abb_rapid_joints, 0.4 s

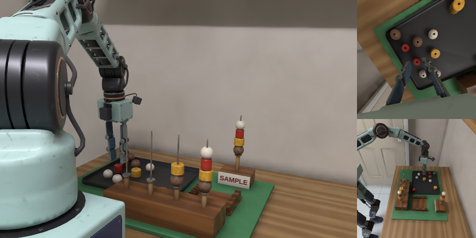R joints -33 65 -18 57 17 56 28, 648 267 895, 8 -2 -100, -19 -98 0, 37. Torso joints 424. Base. Camera -258 -327 1256, 90 39 -22, 40 -92 3
MoveAbsJ [-33.0,65.1,-18.1,57.3,16.6,56.2,27.8], vmax, fine, tool0;
g_MoveTo 36.7;
Set_torso [423.7];
Set_base [0.0,0.0,0.0];

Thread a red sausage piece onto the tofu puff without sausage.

MoveAbsJ [-32.8,66.4,-17.8,57.4,16.7,54.8,27.6], vmax, fine, tool0;
Set_base [-0.1,-0.2,0.0];
